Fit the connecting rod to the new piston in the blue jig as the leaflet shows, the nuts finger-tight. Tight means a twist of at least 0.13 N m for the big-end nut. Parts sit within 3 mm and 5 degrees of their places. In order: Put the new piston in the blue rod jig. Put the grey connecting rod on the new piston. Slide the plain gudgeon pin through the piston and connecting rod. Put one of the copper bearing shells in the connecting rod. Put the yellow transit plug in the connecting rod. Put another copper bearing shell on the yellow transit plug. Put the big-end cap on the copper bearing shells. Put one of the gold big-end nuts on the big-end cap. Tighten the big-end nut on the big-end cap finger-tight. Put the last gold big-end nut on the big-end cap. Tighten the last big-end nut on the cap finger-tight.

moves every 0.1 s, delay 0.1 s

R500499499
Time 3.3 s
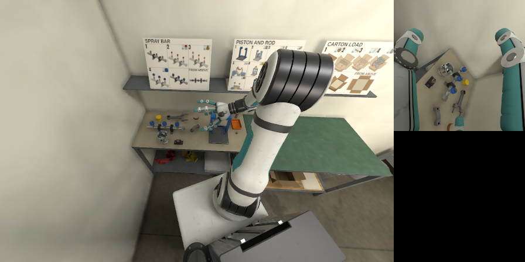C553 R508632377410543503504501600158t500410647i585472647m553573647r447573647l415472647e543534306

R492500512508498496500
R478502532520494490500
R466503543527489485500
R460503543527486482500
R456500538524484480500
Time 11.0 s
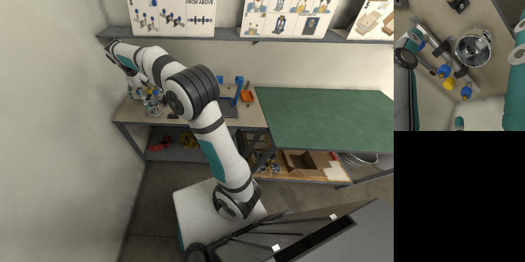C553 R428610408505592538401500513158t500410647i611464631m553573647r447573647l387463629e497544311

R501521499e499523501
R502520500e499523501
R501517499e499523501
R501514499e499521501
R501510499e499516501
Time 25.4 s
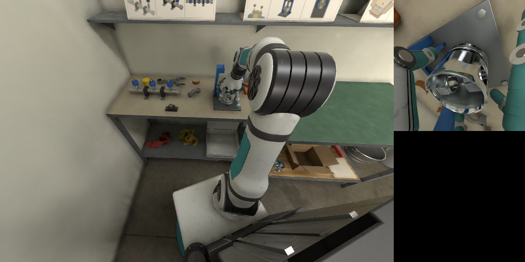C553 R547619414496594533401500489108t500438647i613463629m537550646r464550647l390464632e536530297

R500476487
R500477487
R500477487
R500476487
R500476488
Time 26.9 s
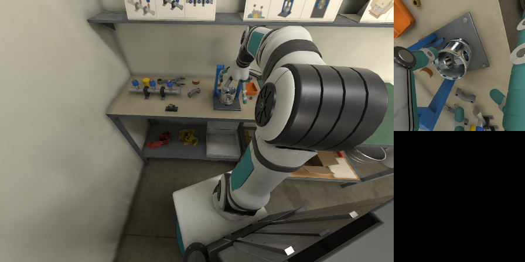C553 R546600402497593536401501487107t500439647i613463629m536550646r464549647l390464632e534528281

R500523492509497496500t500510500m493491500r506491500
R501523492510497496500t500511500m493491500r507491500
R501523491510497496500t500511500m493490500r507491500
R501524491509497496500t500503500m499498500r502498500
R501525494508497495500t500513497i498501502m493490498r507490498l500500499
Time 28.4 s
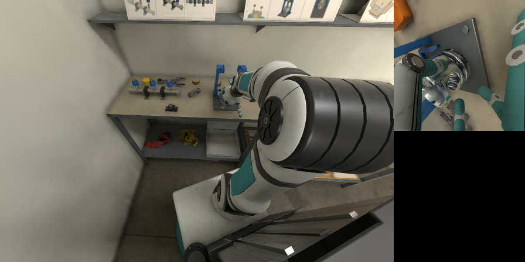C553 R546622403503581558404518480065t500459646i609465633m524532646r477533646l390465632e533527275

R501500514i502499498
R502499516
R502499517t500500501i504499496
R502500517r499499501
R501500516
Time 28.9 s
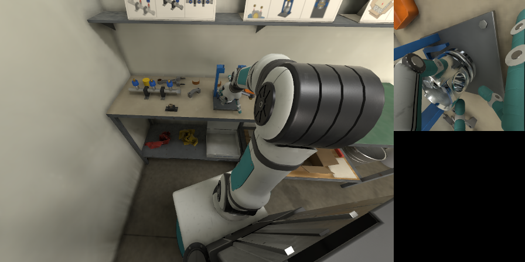C553 R547622411503581558404518480066t500458647i609465633m524532646r477534646l390465632e534528283

R501499515t500501500r498499500
R501499515
R501500514
R501500512
R501499510r499498500
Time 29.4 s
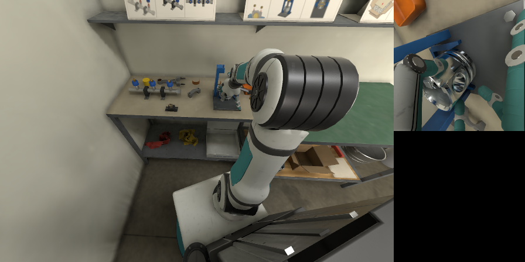C553 R547623419503581558404518480066t500459647i609465633m524532646r475534647l390465632e535529290

R501499508
R501499504r500498500
R501499501r500497500
hold
Rt500501499
R501499499r500496499
R500499491
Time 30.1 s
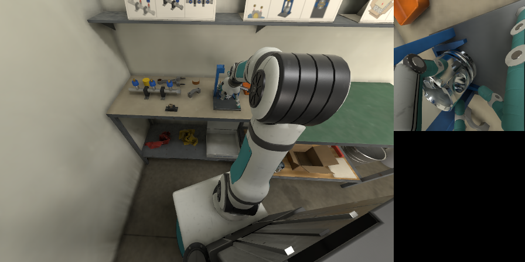C553 R547623421503581558404518480067t500459647i609465633m524532646r476535647l390465632e535529292

R500499482501500500500
R500499476
R499499474r500501500
R499499472501498498500t500500501
R500499468501496496500
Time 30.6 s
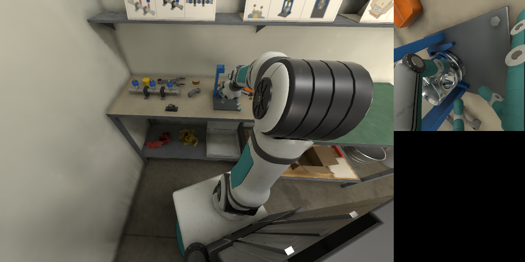C553 R547622410504580559404519480064t500460646i609465633m524532646r476532646l390465632e534528280

R501503459500494493500r500501500
R500508454499493492500
R497505464498496494500
R494500479496500498500
R496498491
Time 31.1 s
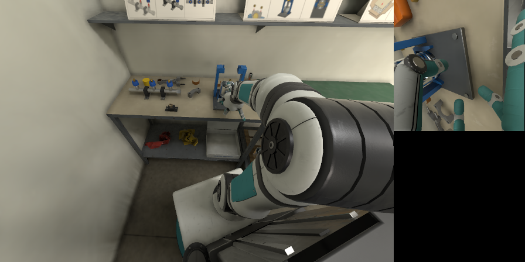C553 R546624391507580559408529472065t500460647i609465633m524532646r476533646l390465632e532528263

hold
R500500500
hold
Rt500499500i502499498m500501501r500501501l498499498
Rt500492502i499500501m504506503r496506503l501500501
Rt500477504i491503506m513519504r487519504l510503507
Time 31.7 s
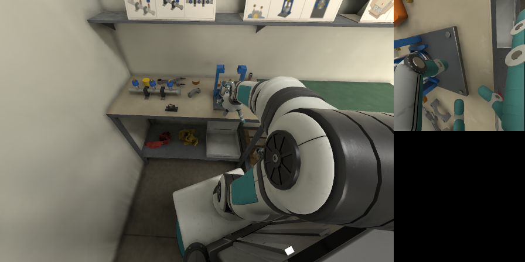C553 R545624390507581557408528472067t500459647i608465633m524533647r475533647l391465632e532528263

Rt500461502i483506511m523531502r478531502l518506512
Rt500463498i480506511m524533498r477532498l521506512
Rt500474495r484523495l515505507
Rm508511496r492511496
Ri497501501l503501501
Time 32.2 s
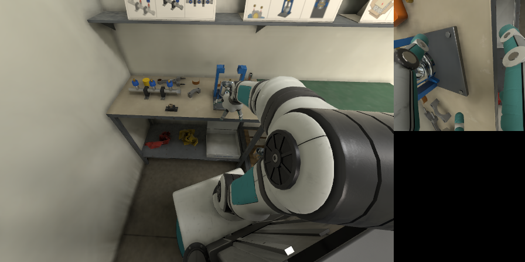C553 R545624390507582557408528472154t500415648i589471645m550569649r450569648l412471646e532528263

Rt500498500
hold
B503502500
B510508500
B520518500
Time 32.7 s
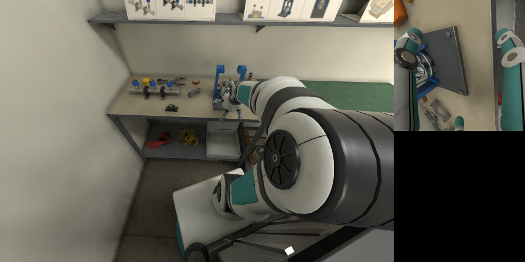C552 R545624390507581558408528472158t500409647i585472646m553573647r447572647l414472646e530528264

B530527500
R498500501 B539533500
B545537500
B547540500
B546540500
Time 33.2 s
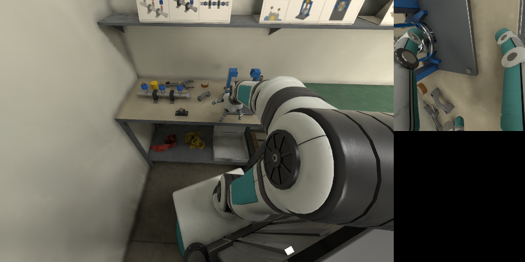C553 R545624390507581558408528472158t500409647i585472646m553573647r447572647l414472646e529528264

B543537500
B538532500
B530526499
B521518499
R502499499500500500500 B510508500
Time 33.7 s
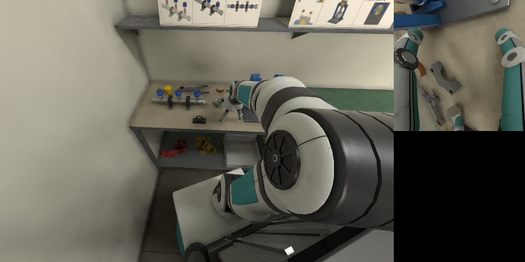C553 R546624389508582557408528472158t500409647i585472646m553573647r447572647l414472646e531528263

hold
hold
hold
hold
hold
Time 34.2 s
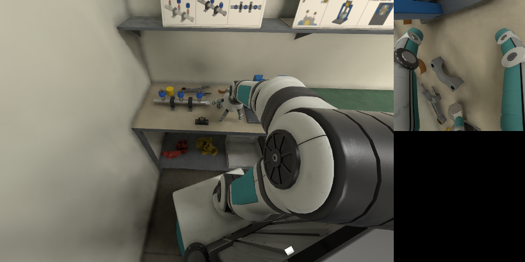C553 R545624390508582557408528472158t500409647i585472646m553573647r447572647l414472646e532528263

hold
R496491510502500501500t500502500i499501500m499499500r501499500l501500500
R493482520503501502500t500505500i495502500m497496500r503496500l505501500
R493480526503501502500t500508500i492503500m495494500r505494500l508502500
R494482528502501502500t500510500i491503500m494492500r506492500l509503500
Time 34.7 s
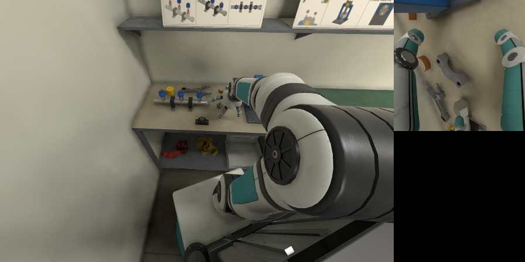C553 R543620394507580559408528473158t500412647i583473647m552571647r449571647l416473647e532528265

R496484530501501501500t500510500i491503500m494492500r506492500l510503500
R498487531500501500500t500508500i490503500m494492500r506492500l510504500
R499491532498501499500t500506500i490503500m494491500r506491500l510504500
R500495533497501498500t500505500i489503500m494491500r506491500l510504500
R500500533495501497500t500506500i489503500m494491500r506491500l511503500
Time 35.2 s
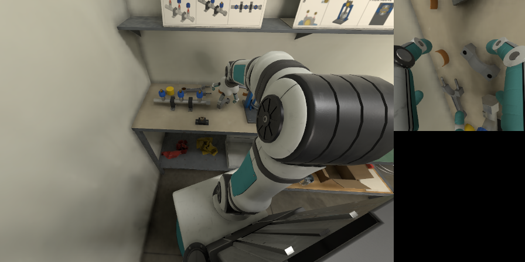C553 R541613412508581558407527475126t500427647i567478647m541557647r459557647l433479647e533528282

R499504533493502497500t500507500i489504500m493491500r507491500l511503500
R498507531492502496500t500508500i489504500m493491500r507491500l511503500
R495509528491501495500t500508500i489504500m493491500r507491500l511504500
R491510524491502496500t500508500i489503500m493491500r507491500l511504500
R487511521490503497500t500509500i495501500m497496500r503496500l505502500
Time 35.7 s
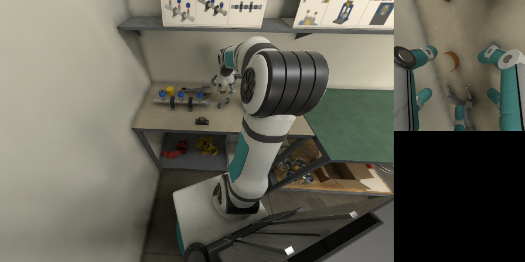C553 R540616427514587547408530473099t500437647i552483647m532545647r468544647l448483647e533531300

R481511518490504497500t500509500i495502500m497496500r503496500l505502500
R476510516490504498500t500509500i497501500m498497500r502497500l503501500
R471508512491505500500t500505500
R469507509492505501500t500506500
R468506507493506503500t500504499i494502499m496495499r503495499l506502499
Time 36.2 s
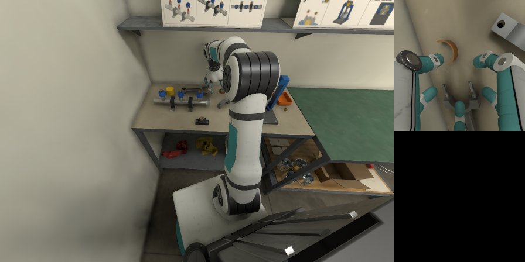C553 R528622436521594527407528475079t500450647i544486647m527538647r473538647l456486647e526542322

R468506505494506504500t500502500i499500500m500499500r500499500l501500500
R468505504494507505500t500501500i501500500l499500500
R468504504494507506500r499502500
R469504506495508507500
R471504508496509509500
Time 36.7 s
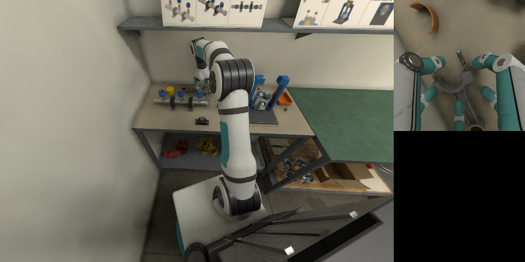C553 R510625439515598513403517485075t500454647i543486647m527537647r473537647l457486647e521551333

R478505513498509512500
R486506516499508513500
R495504512500505509500
hold
hold
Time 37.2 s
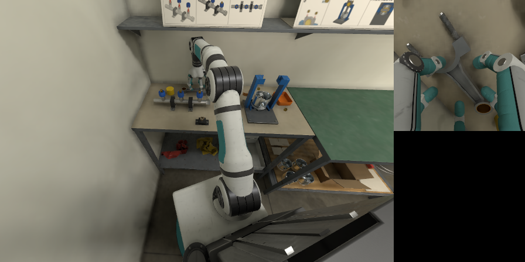C553 R501628445500600509400500497075t500454647i544486647m527537647r473537647l456486647e520557339

R501499499
R501501499
R501508499
R502514500500501500500
R502516500
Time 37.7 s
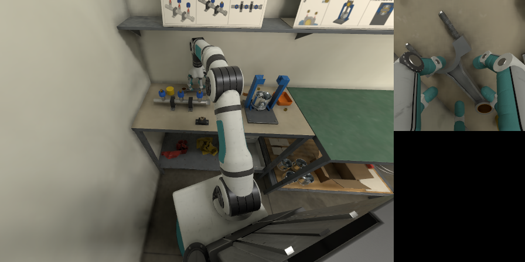C553 R501631445500600509400500497075t500454647i544486647m527537647r473537647l456486647e520558340

R501514500
R500508500
hold
hold
hold
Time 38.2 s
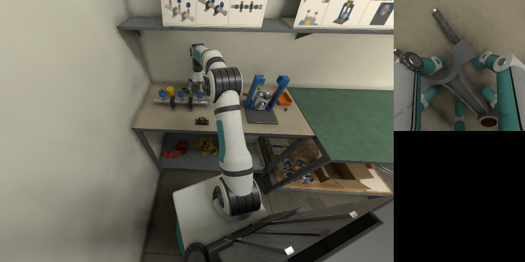C553 R501636445500600509400500498075t500454647i544486647m527537647r473537647l456486647e520559340

hold
Rt500503500i498500500m498498500r501499500l502500500
Rt500506500i495502500m496495500r503496500l505501500
Rt500509500i492503500m495493500r505493500l508502500
Rt500510500i490503500m494492500r506491500l510503500
Rt500511500i489503500m493491500r507490500l511504500
Rt500511500i489503500m493490500r507490500l511504500
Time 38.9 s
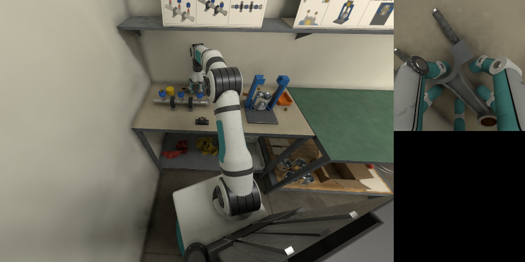C553 R501636445500600509400500498053t500466647i533489647m520528647r479529647l467489647e520559340

Rt500501500i489504500r500500499l512504500
Rt500504499i494502500m498498499r502498499l506502500
Rt500515493i487504492m488487491r512486491l513504492
Rt500527486i475508482m479476481r522473482l525508482
Rt500533480i469510475m474469472r526468473l532510474
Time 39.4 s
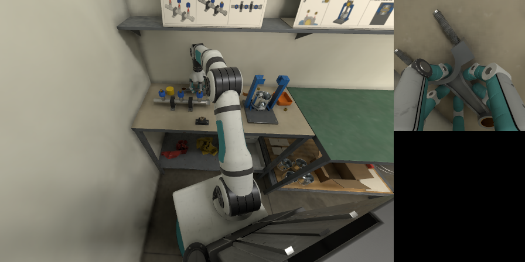C553 R501636445500600509400500498042t500470647i521494644m519520646r480522645l478494645e520559340

Rt500529483i471506479m474476477r526475478l531504478
Rt500525485i470501479m472484480r527483481l531497479
Ri469500479m471485480r527485482l531495480
Ri469499479m470486480r528486482l532494480
R501497499
Ri468497478m468488480r530487481l532492479
R501496499
R502495499i467496478m466489480r531488482l533490479
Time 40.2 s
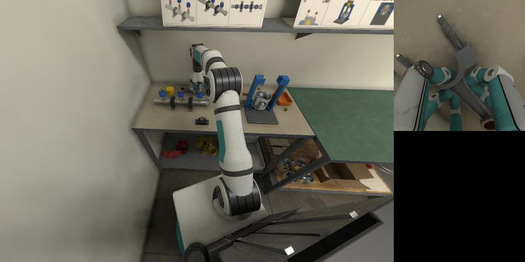C553 R501636445500600509400500498030t500476644i520499642m519512642r481513642l480499642e520559340

Ri467495477m465490479r532489481l533489478
Rt500525484i466494477r533490481l533488478
Rm464491479r534491481l532487480
Ri466493476m463492478r535491480l532486479
R500494499i465492476m462492478r536492480l533485479
R500487498i465491476m461493478l533484479
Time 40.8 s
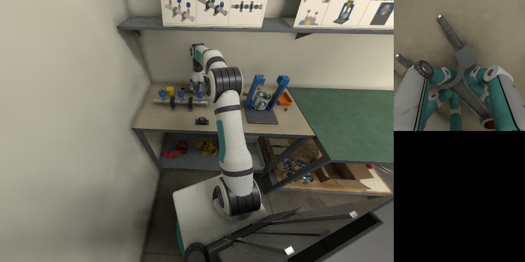C553 R501635445500600509400500498030t500476644i520499642m519512643r481513642l480499642e520558340

R501480496500499499500r537493480l533482479
R502474489501499495500i465490476r538494480l533481479
R507476481501501492500t500526483i465489476l534480478
R523483470501507492500
R538491463500514496500i465488476
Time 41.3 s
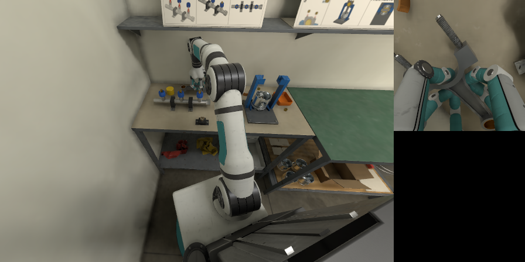C553 R506626437510599510401510502030t500475644i520498642m519511643r481513642l480499642e521550332

R546492460500520502500
R545490459500525508500
R541487457500528512500
R536485456500530514500
R529484457500531516500
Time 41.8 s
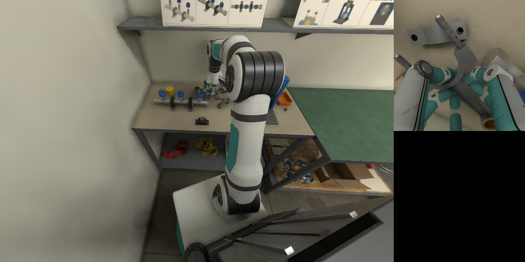C553 R527622415499600508411496546030t500475644i520498642m519511643r481513642l480499642e532535311

R523484458499531516500
R518484460499531516500
R514484463499531517500
R510484465499530517500
R507485467498530517500
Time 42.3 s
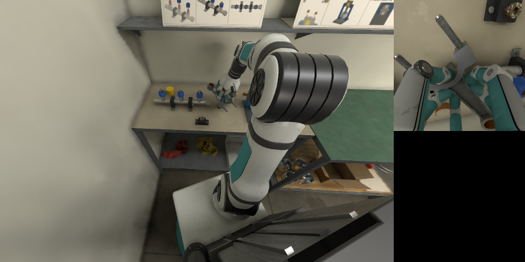C553 R536615395475596515456475586030t500475644i520498642m519511643r481513642l480498642e535529289

R505485469498529518500
R503486472498529519500
R502486474497529519500
R501486477497528519500
R500486480497527520500
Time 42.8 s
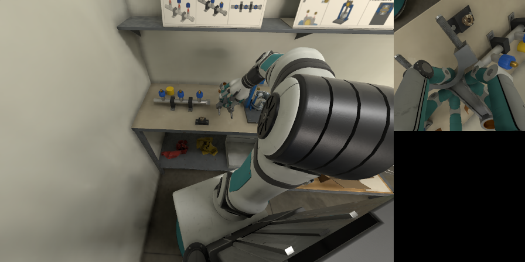C553 R536609382457586528511474596030t500475644i520498642m519511643r481512642l480498642e533527273

R500488483496527521500
R501491486495527521500
R503494489495526522500
R505499493494525523500i464489475
R506503496492524523500
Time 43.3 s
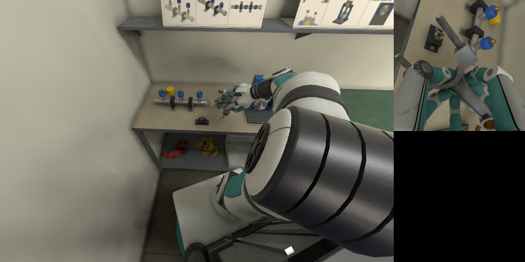C553 R536605375444567549566500575030t500475644i520498642m519511643r481512642l479498642e525529261

R508503498492523523500
R510501499493523523500t500527482i465488475l534480478
R513499501493524524500
R515497502494524524500
R518494503495524524500
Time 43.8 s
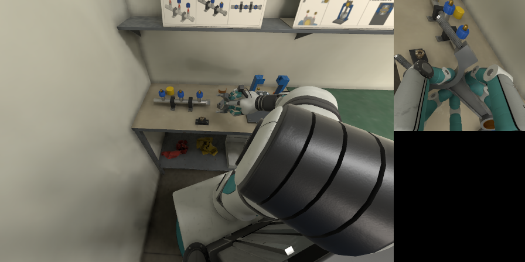C553 R541606376443551564582539542030t500475644i520498642m519511643r481513642l479498642e524529262

R521491504496523524500
R525488506498523525500
R529485507499523525500
R534481507500523525500
R537476508502523525500
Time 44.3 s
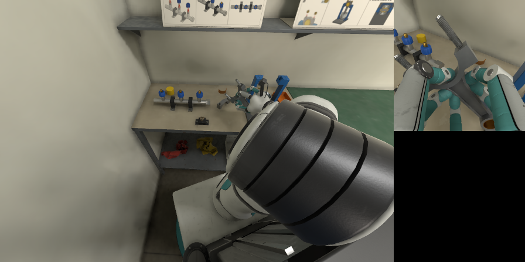C553 R557599380459528587561579503030t500475644i520498642m519511643r481513642l479498642e522529263

R541470509505523525500
R542464509507521523500
R542460510508518520500
R540461513509516518500
R543471521508515518500
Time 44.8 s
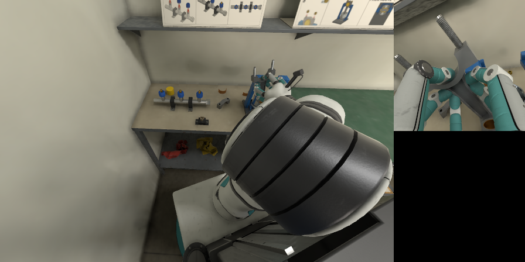C553 R580580386486505599523597498030t500475644i520498642m519511643r481513642l479498642e522529265

R542487530505513518500
R533506540500510515500
R519515541498506510500t500528482
R507511525
R501502507500501501500
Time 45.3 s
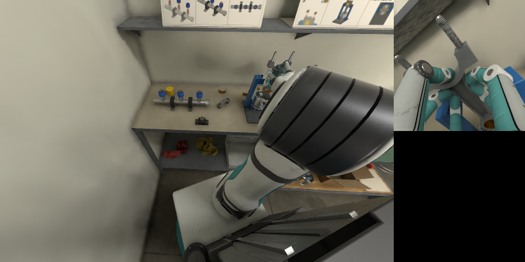C553 R594582403501502600499600498030t500476644i520498642m519511643r481513642l479499642e535527276

hold
hold
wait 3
Rt500528481i502496498m462492478r537493480l499495498
Ri508497500l493498499
Ri516495506l484496506
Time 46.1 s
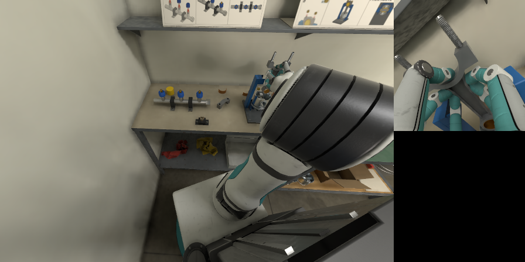C553 R595582403501502600499600498030t500476644i521498642m519512643r481513643l479498642e535527277

Rt500520486i516494505m463486475r537487477l484495505
Ri515493505m463484474r536485476l485493505
Rt500518487i515491504l485490504
Rt500517488i515488503l486487503
Ri515487502l486485502
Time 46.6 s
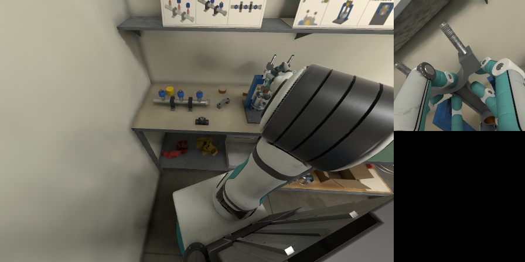C553 R594582403501502600499600498030t500484640i544492649m519517645r481519645l456493648e535527277

Rt500516490i515487501l486485501
Rt500515490i516489499m463483473l485486499
Rt500514491i518496498r537483475l483493498
hold
Ri512497497l488499498
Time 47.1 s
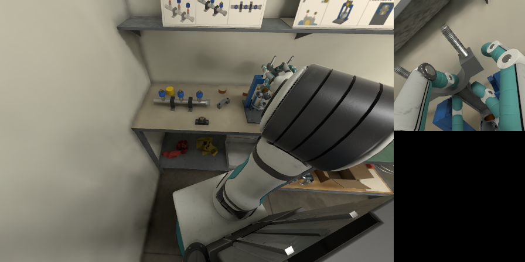C553 R594582403501502600499600498030t500485640i569478649m519518645r481520645l433476648e535527277

Ri515494496l486497497
Ri517494494l483496495
Ri517494493l483495494
Ri516495492l483495492
Ri516495491l484495491
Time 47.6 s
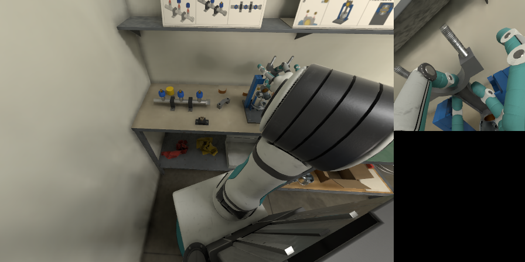C553 R594582403501502600499600498030t500485640i591471642m519518645r481520645l411471643e535527277

Ri513496492l486495492
Ri510497493l490497494
Ri508497495l492498495
Ri506498496l493498495
hold
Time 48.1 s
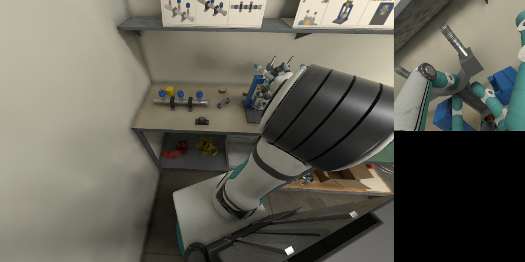C553 R594582403501502600499600498030t500485640i609465631m519518645r481520645l393465632e535527277

hold
hold
hold
R500499500
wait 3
R499498500494501500500
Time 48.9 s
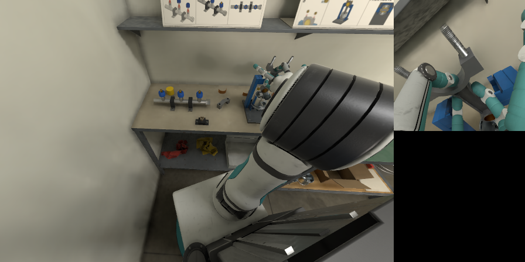C553 R594582403501502600499600498030t500485640i611464630m519518645r481520645l390464630e535527277

R500498501488502500500
R500500500488502500500
R500505500491502501500
R500510500495501501500
R500512500
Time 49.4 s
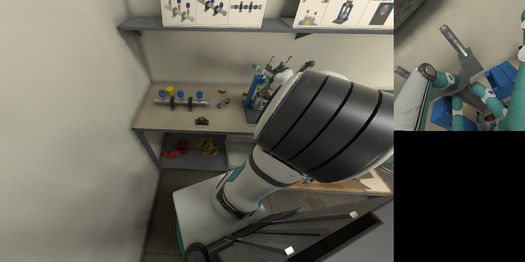C553 R595584404504518598498598482030t500485640i611464630m519518645r481520645l390464630e532527274

R500515499
R500514499
R500508499
hold
hold
